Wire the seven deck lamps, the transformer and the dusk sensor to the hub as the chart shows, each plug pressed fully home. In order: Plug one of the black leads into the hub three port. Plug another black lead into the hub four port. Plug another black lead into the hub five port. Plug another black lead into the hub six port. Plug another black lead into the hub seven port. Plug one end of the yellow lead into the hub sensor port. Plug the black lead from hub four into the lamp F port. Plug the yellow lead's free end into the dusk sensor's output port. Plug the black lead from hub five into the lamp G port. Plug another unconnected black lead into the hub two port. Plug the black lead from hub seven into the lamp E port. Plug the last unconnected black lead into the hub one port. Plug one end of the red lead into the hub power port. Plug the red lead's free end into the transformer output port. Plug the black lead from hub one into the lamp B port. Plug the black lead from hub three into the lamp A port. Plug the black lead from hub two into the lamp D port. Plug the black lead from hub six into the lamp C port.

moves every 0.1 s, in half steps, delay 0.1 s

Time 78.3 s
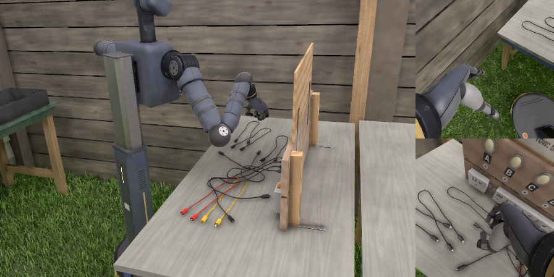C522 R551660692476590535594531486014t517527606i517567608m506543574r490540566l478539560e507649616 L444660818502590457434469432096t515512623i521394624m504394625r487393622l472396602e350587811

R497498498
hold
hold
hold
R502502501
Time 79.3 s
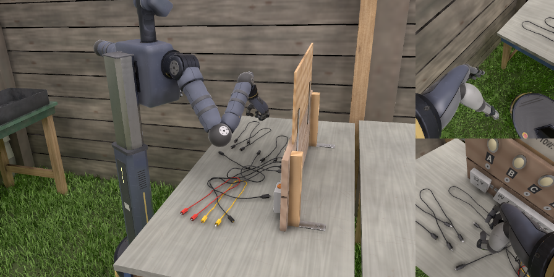C522 R552660692472590534594532492014t517527606i517567608m506543574r490540566l478539560e507649616 L444660818502590457434469432096t515512623i521394624m504394625r487393622l472396602e350587812

R526510492495450513500
R525514494495444513500
R522516494493440512500
R521518496492440509500
R520520498494442506500
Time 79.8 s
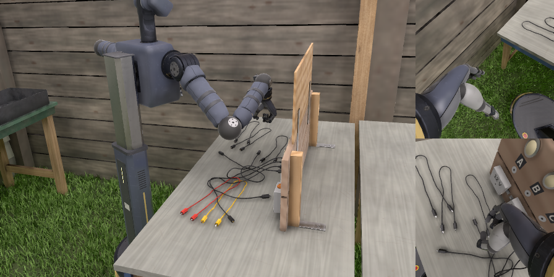C522 R557663690452587511585543530014t517527606i517567608m506543574r490540566l478539560e517641615 L444660818502590457434469432096t515512623i521394624m504394625r487393622l472396602e350587812

R518522497494442506500
R516522496495440504500
R514522497496442502500
R514524497496442500500
R513524498498442499500
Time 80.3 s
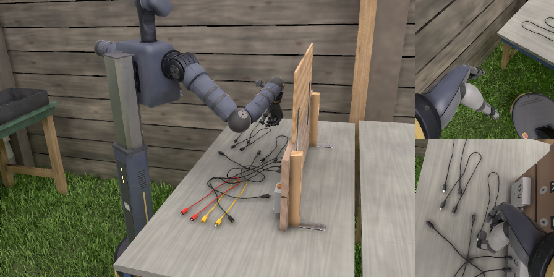C522 R561669688450584478555550567014t517527606i517567608m506543574r490540566l478539560e527635619 L444660818502590457434469432096t515512623i521394624m504394625r487393622l472396602e350587812

R511524497500442500500
R509524496501442498500
R509524496503444499500
R508524495504444500500
R509524493504444500500
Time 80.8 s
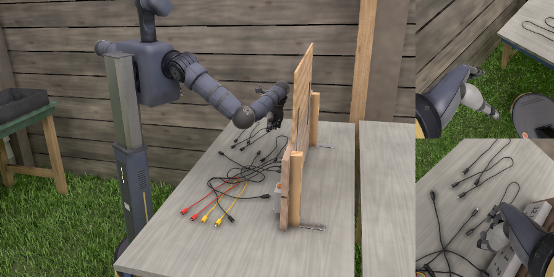C522 R566677686471584454507549587014t517527606i517567608m506543574r490540566l478539560e532634625 L444660818502590457434469432096t515512623i521394624m504394625r487393622l472396602e350587812

R509524493506444501500
R506524494510444503500
R506524494509444505500
R507524492509444508500
R507526492510446511500
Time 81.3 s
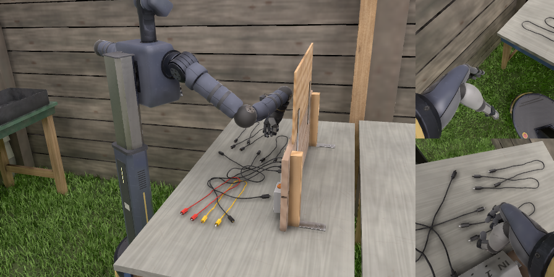C522 R568683684493587451465544583014t517527606i517567608m506543574r490540566l478539560e534634628 L444660818502590457434469432096t515512623i521394624m504394625r487393622l472396602e350587812

R508526491510446511500
R508526491509446512500
R505526491507446516500e515494525
R504526493505446519500e519490530
R507524492504446521500e523486535
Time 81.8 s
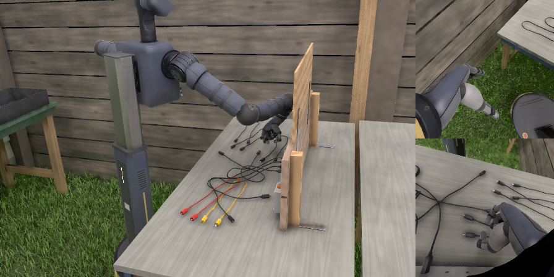C522 R571691682506591459420529553014t517527606i517567608m506543574r490540566l478539560e537634634 L444660818502590457434469432096t515512623i521394624m504394625r487393622l472396602e350587812

R507526492503448523500e529478538
R505526491500448523500e528482547
R504526493497450524500e522486553
R503522495496456523500e519488553
R502516497495468516500e514490543
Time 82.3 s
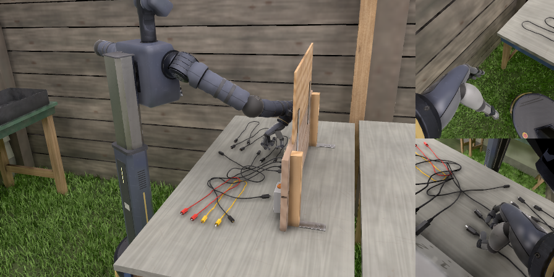C522 R572698680505592462401510512014t517527606i517567608m506543574r490540566l478539560e543630646 L444660818502590457434469432096t515512623i521394624m504394625r487393622l472396602e350587812

R501510498497480510500e507496527
R499504497
R499500497499498502500
R501500498
hold
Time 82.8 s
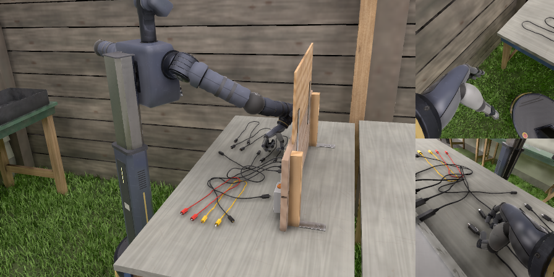C522 R572700679503591460400501495014t517527606i517567608m506543574r490540566l478539560e545628652 L444660818502590457434469432096t515512623i521394624m504394625r487393622l472396602e350587812

hold
hold
Re507484500
R498500499e514472499
Re516468500
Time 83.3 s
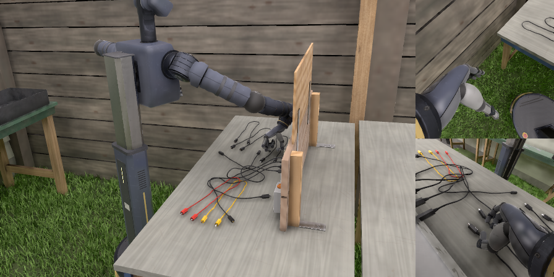C522 R572700679503591459400501495014t517527606i517567608m506543574r490540566l478539560e546627653 L444660818502590457434469432096t515512623i521394624m504394625r487393622l472396602e350587812

Re514470504
Re515470506
Re514470508
Re513470510
Re512472512
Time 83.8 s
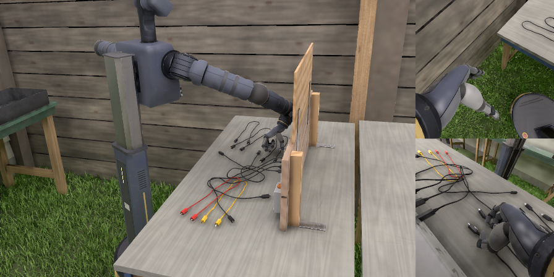C522 R572700679503591459400502495014t517527606i517567608m506543574r490540566l478539560e550619654 L444660818502590457434469432096t515512623i521394624m504394625r487393622l472396602e350587812

Re511472513
Re510472515
Re510472518
Re509472520
Re508474521
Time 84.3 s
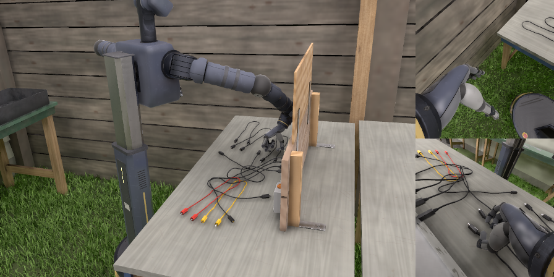C522 R572700679503591459400502495014t517527606i517567608m506543574r490540566l478539560e553611658 L444660818502590457434469432096t515512623i521394624m504394625r487393622l472396602e350587812

Re507476523
Re505478519
hold
hold
hold
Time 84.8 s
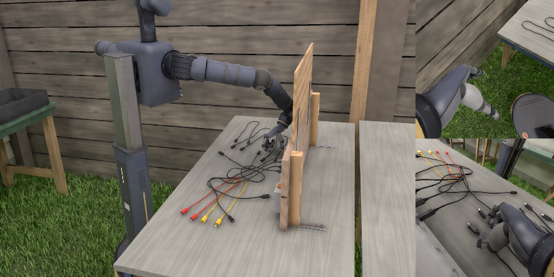C522 R572700679503591460400502495014t517527606i517567608m506543574r490540566l478539560e554606663 L444660818502590457434469432096t515512623i521394624m504394625r487393622l472396602e350587812

R504510489494500499500
R505520480488500500500e492530509
R507526476487500499500e489540507
R506526478487500499500e487540511
R503526483491500499500
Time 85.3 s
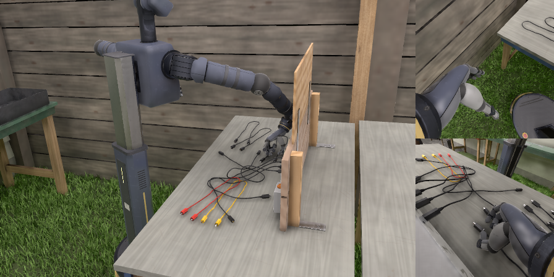C522 R574704675504588452400502495014t517527606i517567608m506543574r490540566l478539560e553611664 L444660818502590457434469432096t515512623i521394624m504394625r487393622l472396602e350587812

R499528490
R498524496
R498518499
R500512500
hold
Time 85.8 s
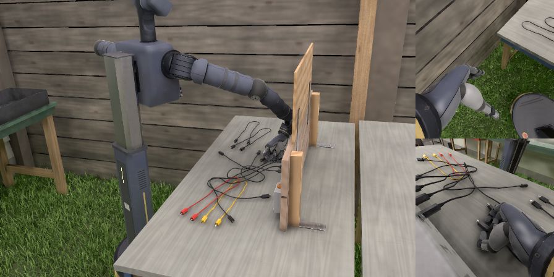C522 R573709673504587450400502496014t518527606i518567607m506543574r490540566l478539560e550618667 L444660818502590457434469432096t515512623i521394624m504394625r487393622l472396602e350587812

Rt500503499i500498500m500500499r500500499l501500499
Rt500506499i501495499m500500497r500500497l501500497
Rt500507498i501493498
Rt500508498i501492498m500500497r500500497
Rt501513495i502488495m500500497r500500497l500500498
